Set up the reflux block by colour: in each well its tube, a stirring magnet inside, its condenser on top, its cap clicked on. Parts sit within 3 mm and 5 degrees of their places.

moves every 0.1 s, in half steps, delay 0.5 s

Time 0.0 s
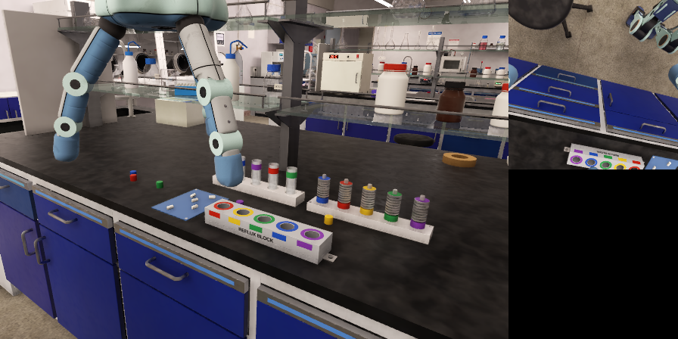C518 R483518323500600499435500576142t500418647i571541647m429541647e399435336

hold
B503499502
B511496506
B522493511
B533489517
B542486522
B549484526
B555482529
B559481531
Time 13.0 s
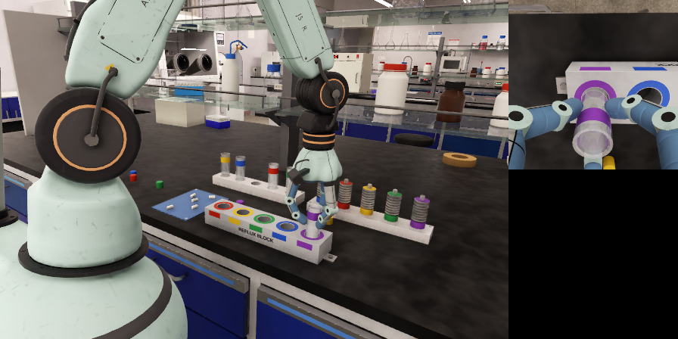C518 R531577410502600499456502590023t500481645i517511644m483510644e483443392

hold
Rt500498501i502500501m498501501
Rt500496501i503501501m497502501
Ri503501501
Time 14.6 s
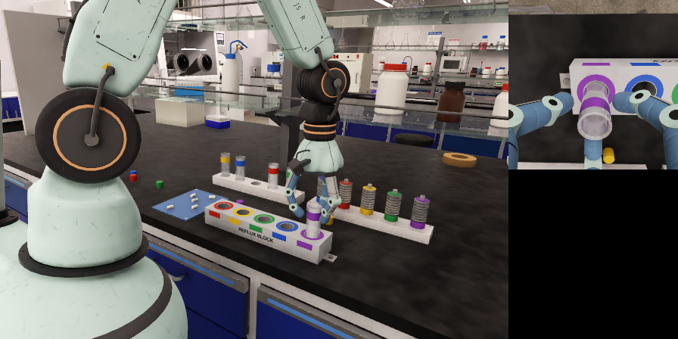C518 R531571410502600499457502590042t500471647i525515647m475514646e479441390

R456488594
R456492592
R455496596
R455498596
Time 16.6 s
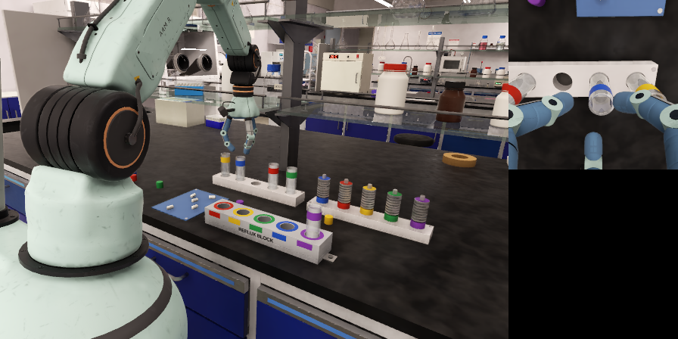C518 R491565500500600499457501590043t500471647i525515647m475515646e468458427

R503518499
R503526499
R500530500
R500532500
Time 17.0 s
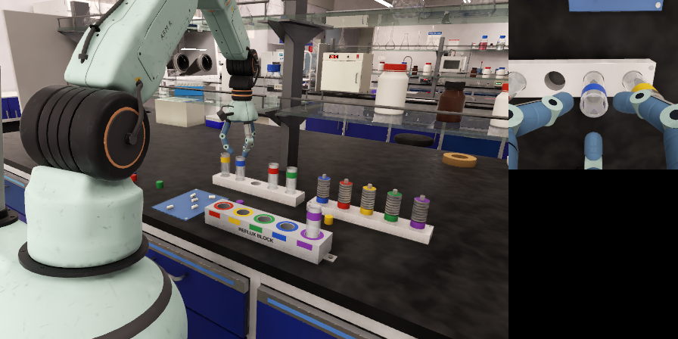C518 R490567501500600499457501590043t500471647i525515647m475515646e468460429

R500530500t500505500i496497500m504498500
R500526500
R500524500t500501500i499499500m501499500
R500516500t500505498i493496497m507496497
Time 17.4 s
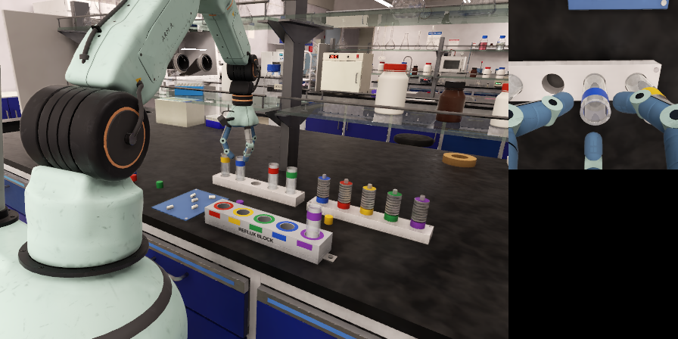C518 R491571501500600500457500590043t500471647i525515647m475515646e469461431

Rt500501500i499500500m500499500
Rt500505499i494497499m505497499
Rt500507498i491495497m508495497
Rt500514494i482490491m517490491
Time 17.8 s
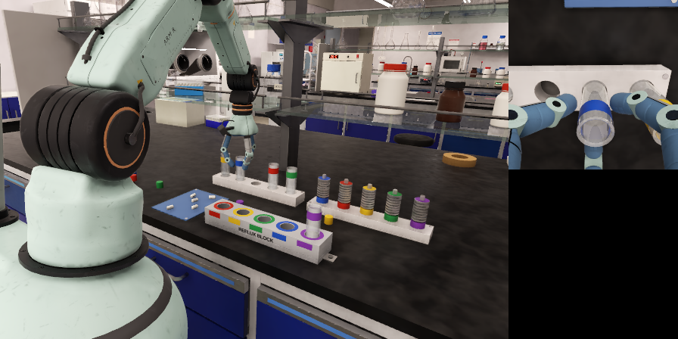C518 R490578501500600499457501590035t500475647i523513647m478513646e470464433

Rm515492492
hold
Ri486492492m513493493
Ri486492493m512493494
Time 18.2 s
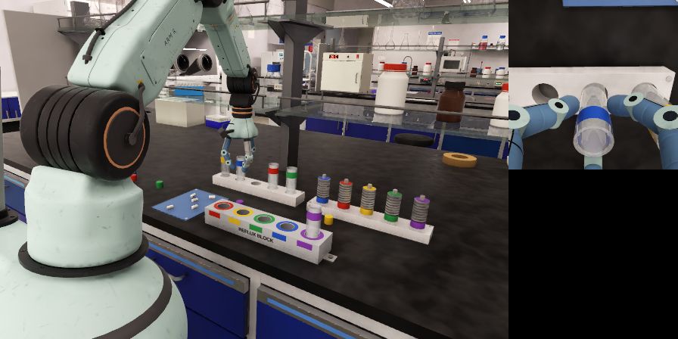C518 R490579501500600500457500590029t500478646i519511646m481511646e470465434

Rt500510496
R500496500
R500484500
R500468500
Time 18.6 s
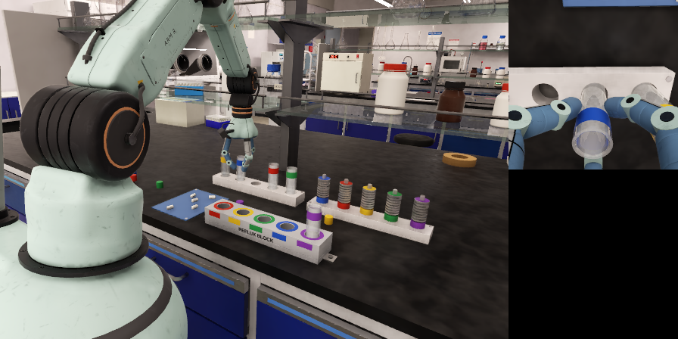C518 R490579501500600499457500590024t500480645i517510645m483510644e470465434

R501448496
R505434487i487493494m511493495
R512428466t500511495i486492493m512492494
R519430441t500513494i484491491m514491492
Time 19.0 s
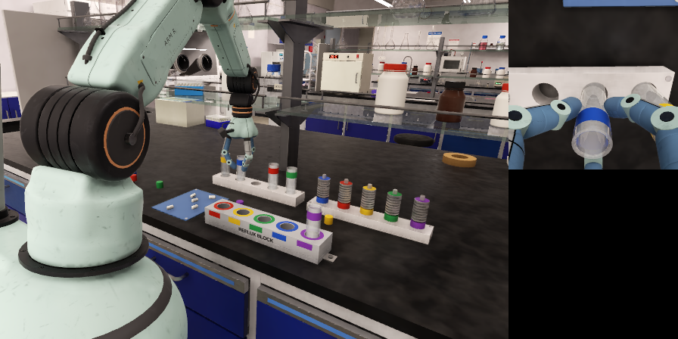C518 R490578501500600499457500590024t500480645i517510645m483510644e470465434

R527446422500500500500t500514494i482489490m516490491
R531464413t500515493i481489489m517490490
R532480409
R534488406t500514493i482489489
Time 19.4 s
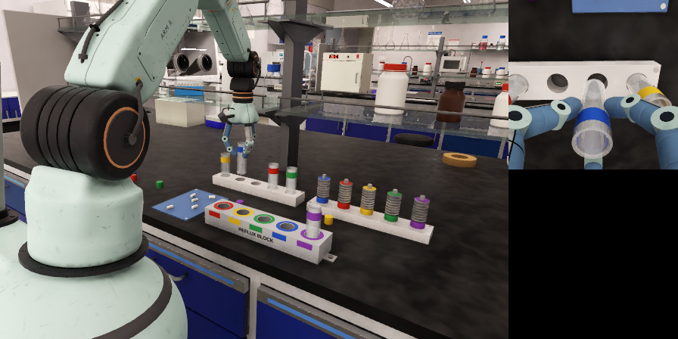C518 R491566499500600500457500590024t500480645i517510645m483510645e469460429

R534494404
R534500406i482490490m516490491
R534504406
R534508404
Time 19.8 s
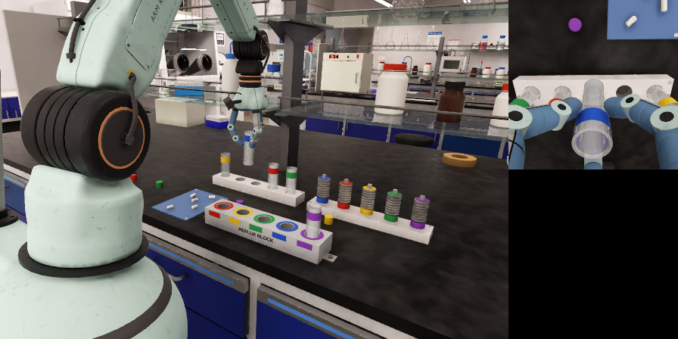C518 R497556482500600501457500590023t500480645i517510645m483510644e468448415

R534510406
R534512406
R534514406
R533518408
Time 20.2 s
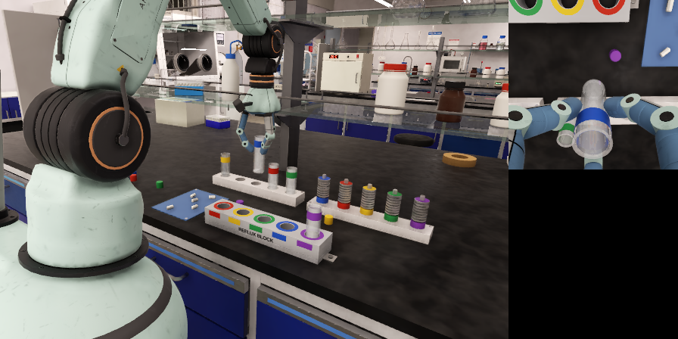C518 R505555460500600500457500590023t500480645i517510645m484510644e467441402

R531526413
R530532419
R522534444
R512530470
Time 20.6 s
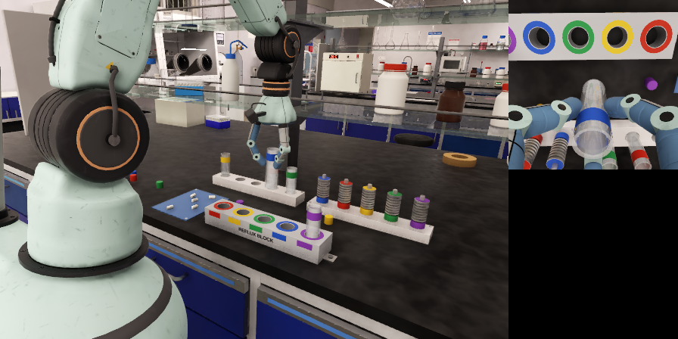C518 R512557439500600501457499590023t500480645i517510645m484510644e466437392

R504516491
Rt500512495i485491492m512491493
R500500500t500509496i488493494m509493495
R500500500
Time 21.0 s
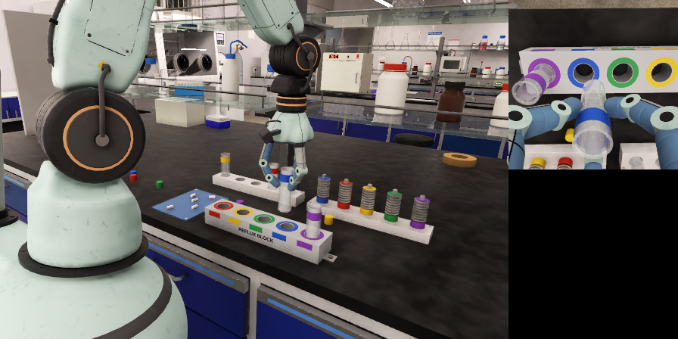C518 R518563421499600500457499590023t500480645i517510645m484510644e467437388

R500502500
R501508498499500497500
R501516496500500496500
R501522498
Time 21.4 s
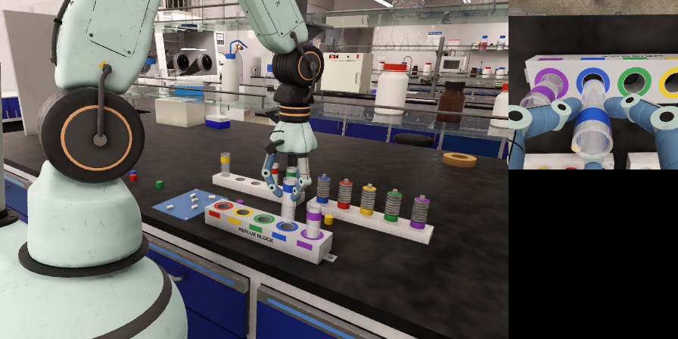C518 R519566418500600500457500590023t500480645i517510645m483509644e470438389

R500524500
R500524500
R500522500
R500524500
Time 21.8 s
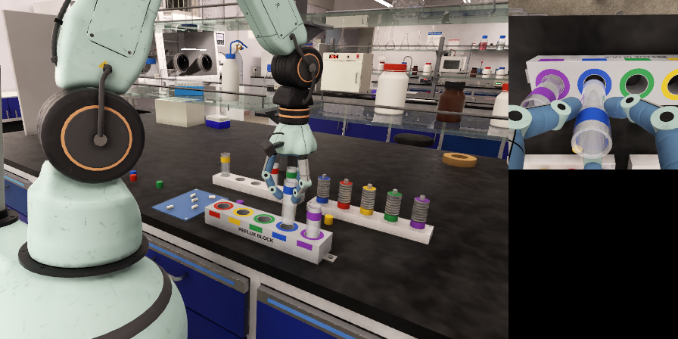C518 R519568418501600499457501590024t500480645i517510645m483509644e470438389

R500522500
R501518498
R501512498
R500506500
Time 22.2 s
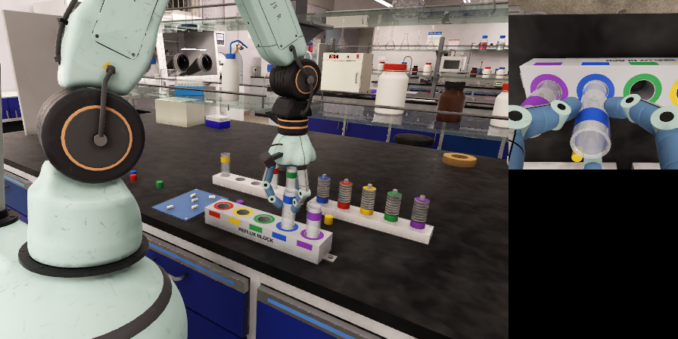C518 R519573418501600500457501590024t500480645i517510645m483509644e473439392

Rt500511495i486491493m512492494
Rt500513494i484490491m514490493
R503502499t500515493i482489489m516489491
R500500500
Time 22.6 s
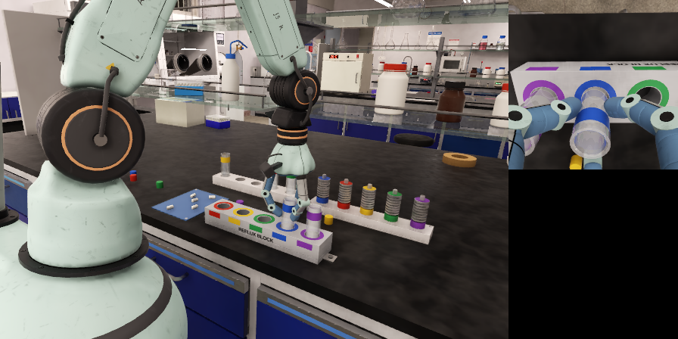C518 R519577418501600500457501590024t500480645i517510645m483509644e477441394

hold
hold
hold
Rt500513494i485490492m514491493
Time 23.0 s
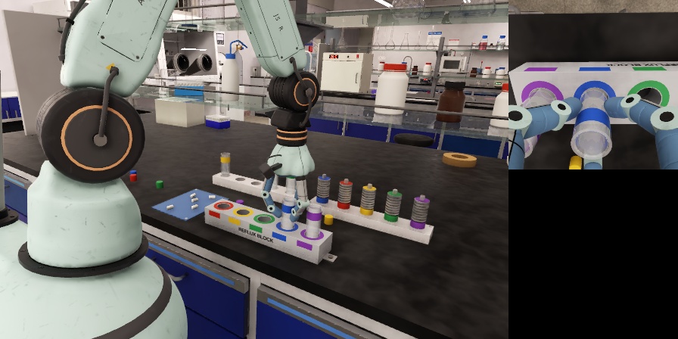C518 R519578418501600500457501590024t500480645i517510645m483509644e477442394

Rt500505498i493496497m506496497
Rt500499500i501500500m499500500
Rt500497500i502501500m498501500
Rt500497500i503502500m497501500
Rm498501500
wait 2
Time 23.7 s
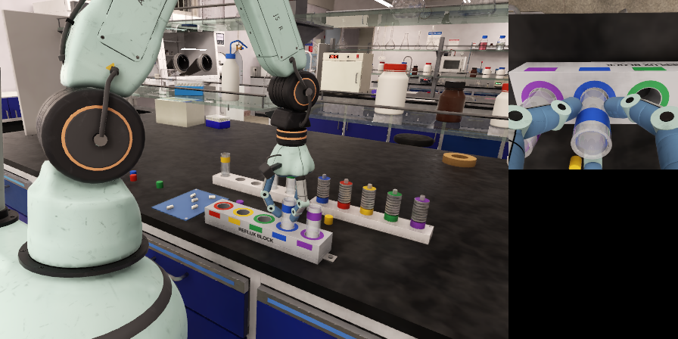C518 R519578418502600500457501590024t500479645i517510645m483510645e477441394

Rt500498501i502501501m498502501
Rt500497501m497502501
Ri503502501
Rm498502501
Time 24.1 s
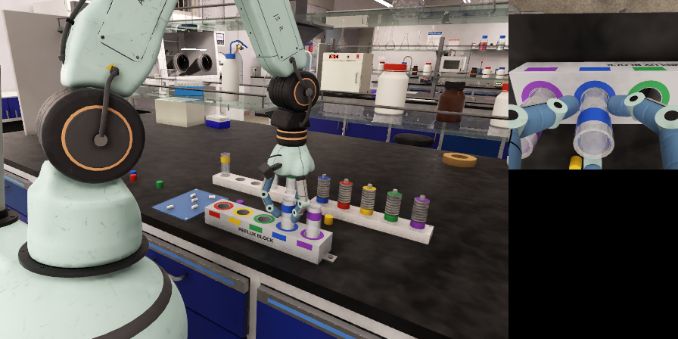C518 R519578418502600500457501590031t500476645i520512645m480511645e477441394

Rt500499500m498501501
Rt500497500i502501500m497502500
R500488500m498501500
R503472499m498501500
R503458499
R499450502
R501450524
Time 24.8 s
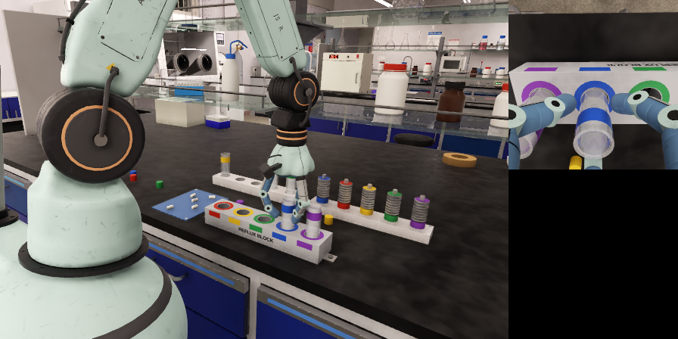C518 R519578418502600500457501590038t500473646i523514646m477513646e477441394

R507458552
R512472578
R513484598
R513492608501500503500
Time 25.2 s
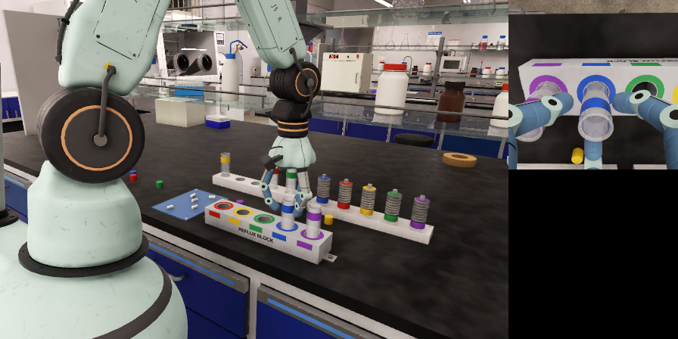C518 R519572418502600500457501590042t500471646i525514646m475514646e473439391

R514496609
R514500609
R514504609
R514510605502500501500
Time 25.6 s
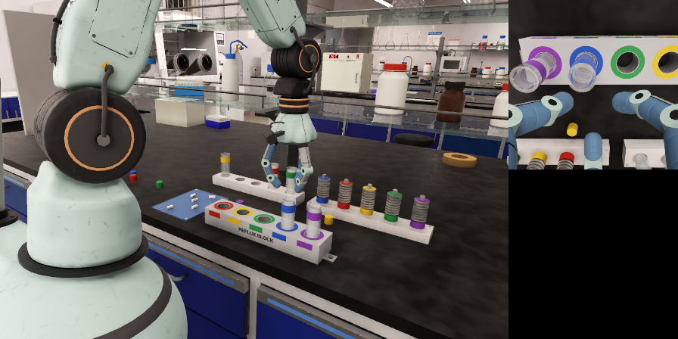C518 R521563428502600499457501590042t500471646i525514646m475514646e470438391

R513514602
R510520577
R507524548
R503516520
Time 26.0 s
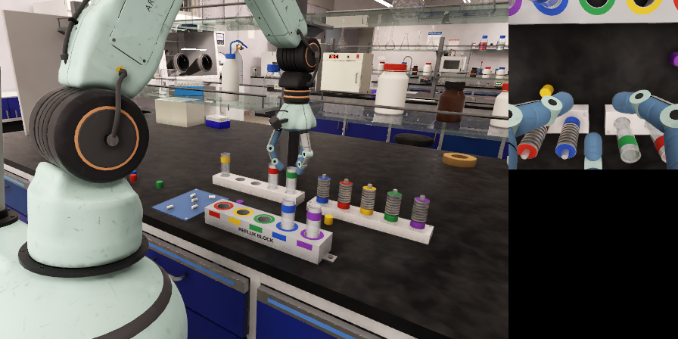C518 R524562452501600499457501590042t500471646i525514646m475515646e476445403

R500506506502500501500
R500500500
hold
hold
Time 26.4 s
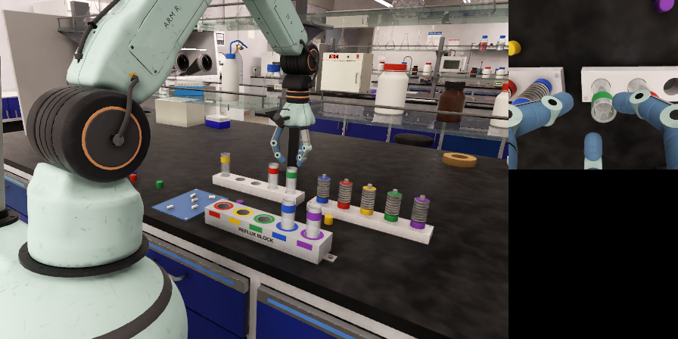C518 R527565473500600499457501590042t500471646i525514646m475515646e482454415

R499506502
R497516501
R497524501
R500528500
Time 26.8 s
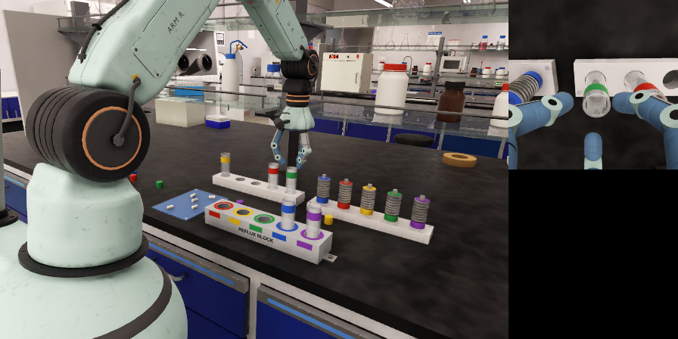C518 R527567476500600500457500590042t500471646i525514646m475515646e483457418

R500532500
R500532500t500503500i498499500m502499500
R500528500t500504500i496498500m504498500
R500526500t500504500
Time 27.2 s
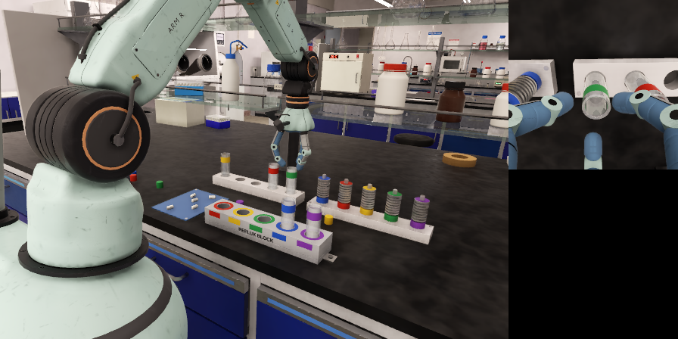C518 R527569476500600500457500590042t500471646i525514646m475515646e483457418

R500516500t500501500i499499500m501499500
Rt500506498i492496497m508496497
Rt500501500i498499500m502499500
Rt500506498i492495497m508495497
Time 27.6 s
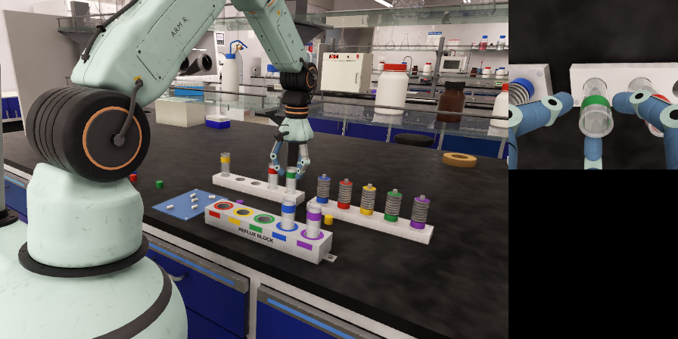C518 R527575476500600500457500590042t500471646i525514646m475514646e485460420

Rt500512495i486491493m514492493
Rt500513495i484491492m515491492
Ri486492493
Rt500512495i485492492m514491492
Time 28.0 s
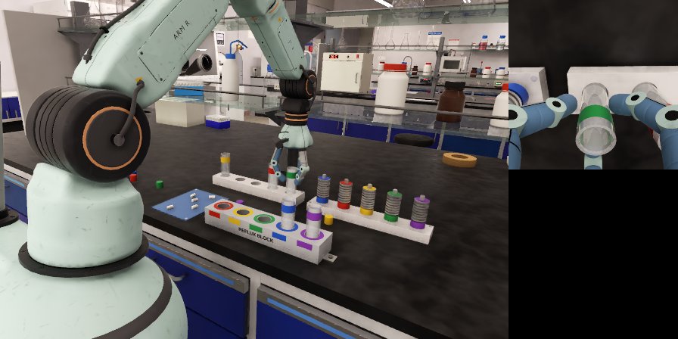C518 R527579476500600500457500590033t500475646i521512646m479512646e486462422

Ri485491492
Rm515491492
Rt500513494
hold
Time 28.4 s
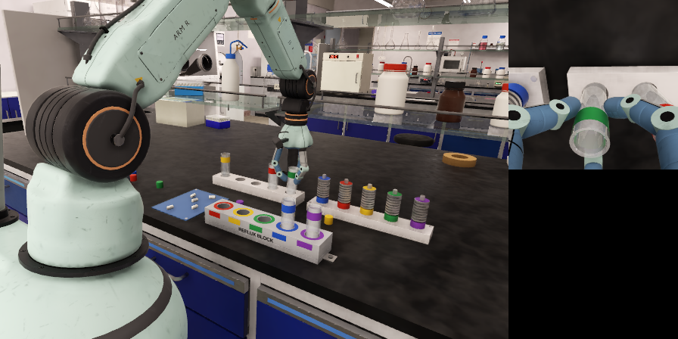C518 R527579476500600500457500590024t500479645i517510645m483510644e486462422

R500494500i484491491m515490491
R500482500
R499464497t500514494m516489491
R498444495t500514493i483490490
R493434480t500516492i481489488m519488489
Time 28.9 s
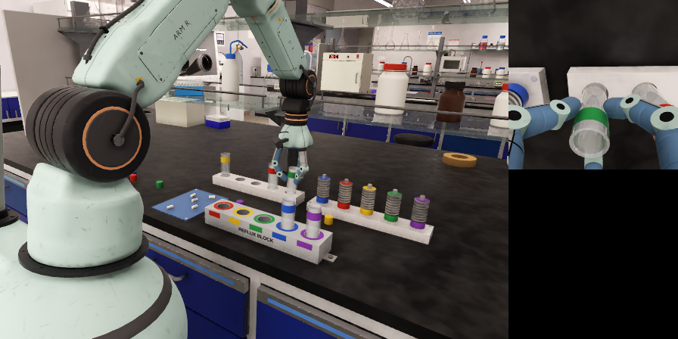C518 R527579476500600500457500590024t500479645i517510645m484510644e486462422

R483434457
R473444433
R468460418500500500500t500517492i481489488m519488488
R465478410
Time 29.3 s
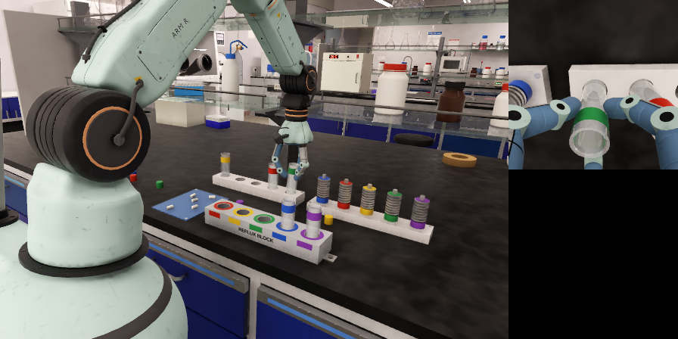C518 R527575476500600500457500590024t500479645i516510645m483510644e485460420

R464490406
R464498406
R464504408
R465512410
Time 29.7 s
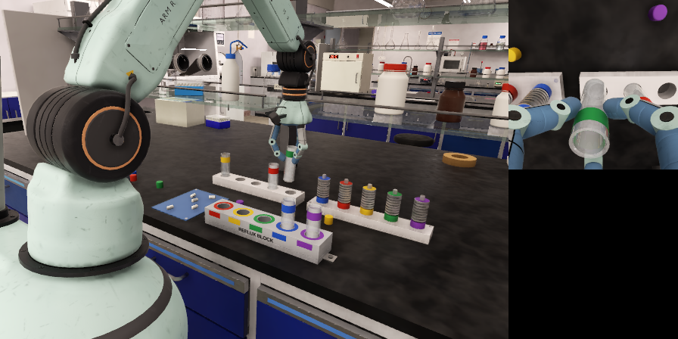C518 R523561467500600500457500590023t500479645i516509644m484510644e478449410

R468522414
R474530429
R484534459
R492528482
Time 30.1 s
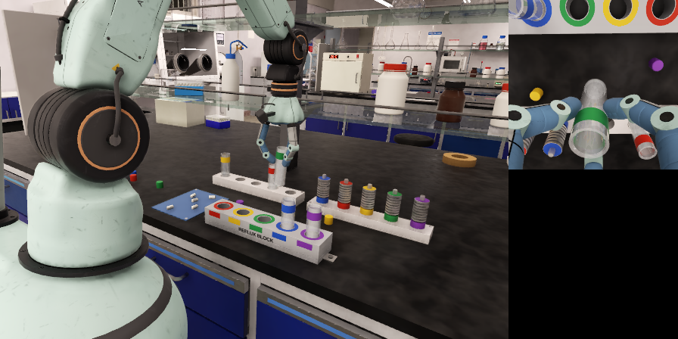C518 R515558447501600501457499590023t500479645i516509644m484510644e469440396

R500514496
R500504500
hold
hold
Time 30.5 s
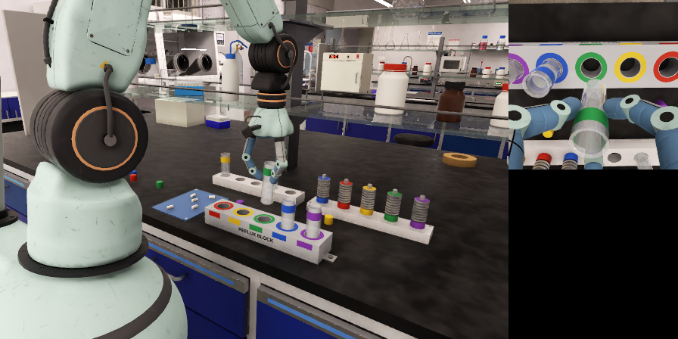C518 R508562429500600501457499590023t500479645i516509644m484510644e463436388

R498508499496500494500i481489489m518487488
R498518499494500489500
R498522499497500492500
R500522500
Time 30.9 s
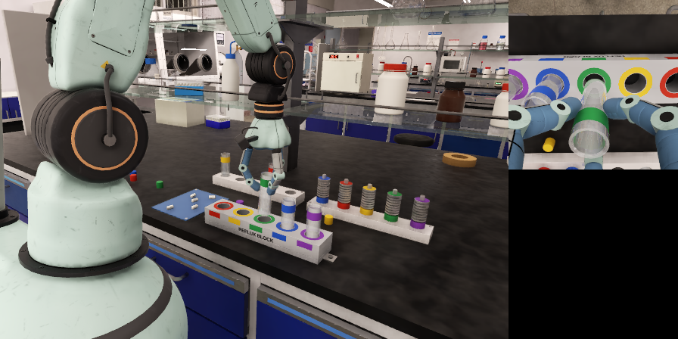C518 R507566426500600500457500590023t500479645i516509644m484510644e465436389

R500522500
R500524500
R500524500
R500522500
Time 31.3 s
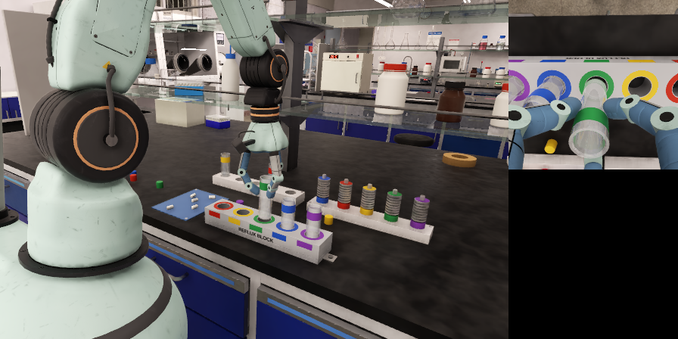C518 R507569426505600498457504590023t500479645i516509644m483510644e465437390

R502518501
R501512498
hold
hold
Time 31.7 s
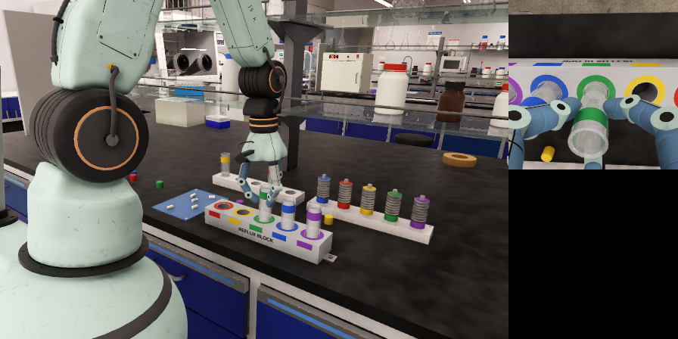C518 R507574426505600498457504590023t500479645i516509644m483510644e468438394

R502502501
hold
R500500500
hold
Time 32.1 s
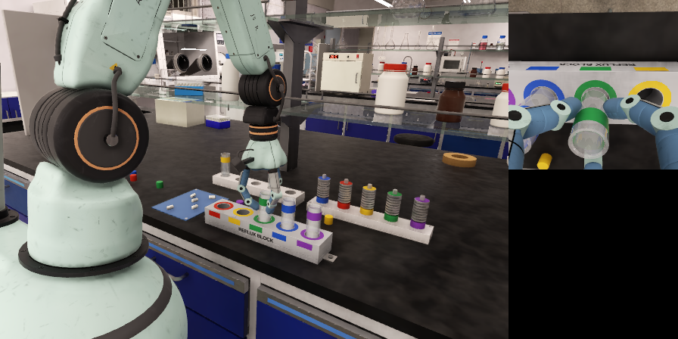C518 R507577426505600498457504590023t500479645i516510644m483510644e471440396

hold
hold
R500500500
hold
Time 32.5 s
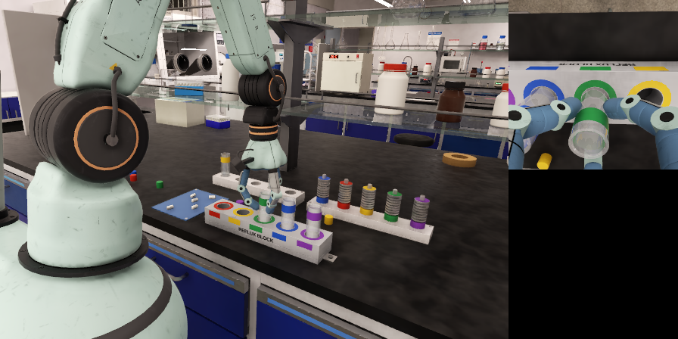C518 R507577426505600498457504590023t500479645i516510644m483510644e471440396

hold
hold
Ri482489490m517487489
Rt500508497i491495496m509494496
Rt500499500i500500501m500500501
Rt500498500i502501500m498501500
Rt500497500m498501500
Ri501501499
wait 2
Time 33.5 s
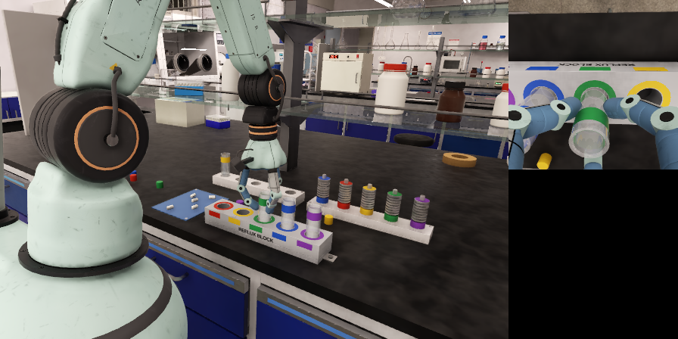C518 R507577426505600498457504590024t500479645i517510645m483510645e471440396

hold
hold
R500486500t500499500i502501500m498501500
R503470499
R501456498
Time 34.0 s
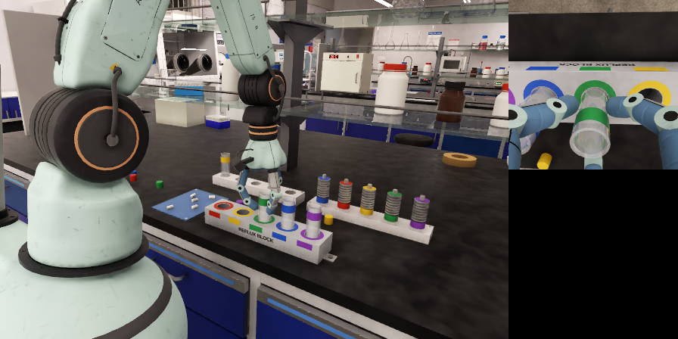C518 R507577426505600498457504590030t500476645i519511645m481511645e471440396

R499448504t500498500i503501501m497501500
R491446522t500497501i504502502m496502501
R484450545t500497501
R476460570t500497501m497502501
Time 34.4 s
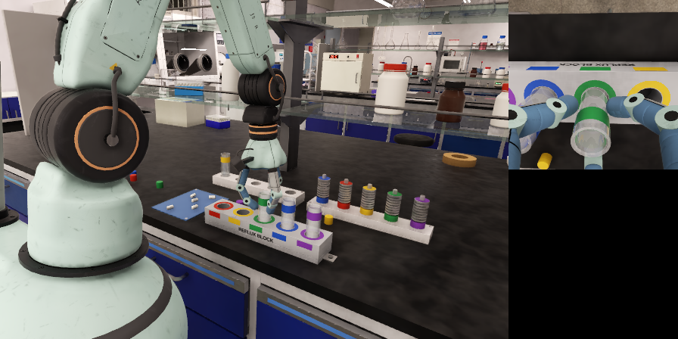C518 R507576426505600498457504590030t500476645i519512644m481511645e470440395

R469474589501500503500i502501500m498501501
R465484598i501501500
R465490598501500503500
R465496598
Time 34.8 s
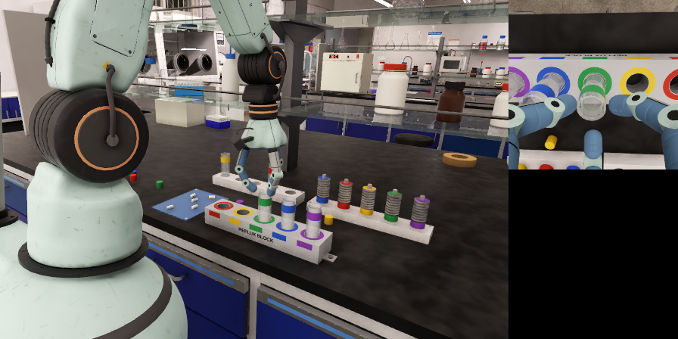C518 R506565428506600498457504590036t500474646i522513645m478513645e463436389

R464498600503500503500
R466500601
R467502599503500503500
R465504598
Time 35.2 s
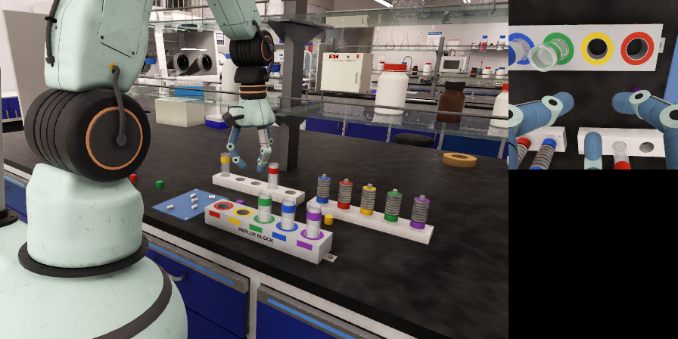C518 R500559446505600498457504590042t500471646i525514646m475514646e462437393

R465504598503500503500
R465508598
R467512599
R469520593501500503500
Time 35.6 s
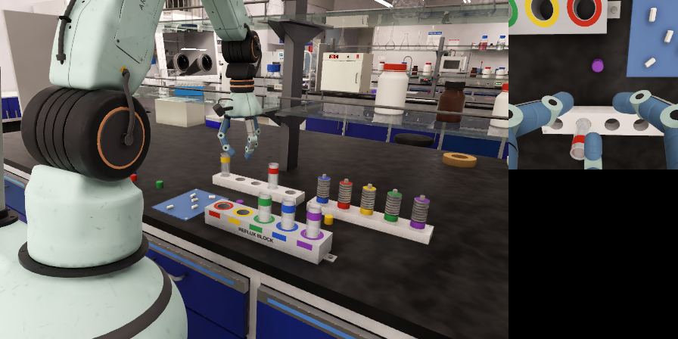C518 R492558468504600498457503590042t500471647i525515646m475514646e464442405

R470528585503500503500
R478532560
R489530532
R496518509
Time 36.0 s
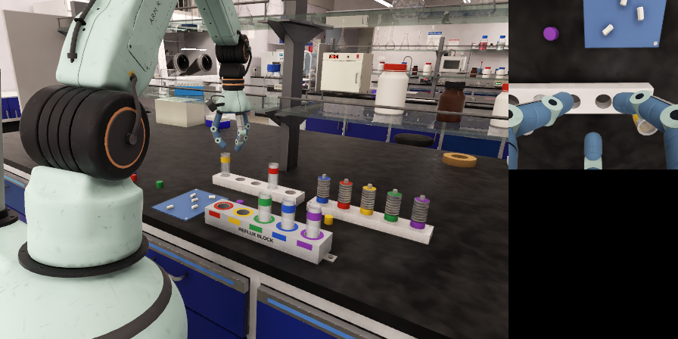C518 R485559491502600499457502590042t500471647i525515646m475514646e464450419

hold
R500500500
hold
hold
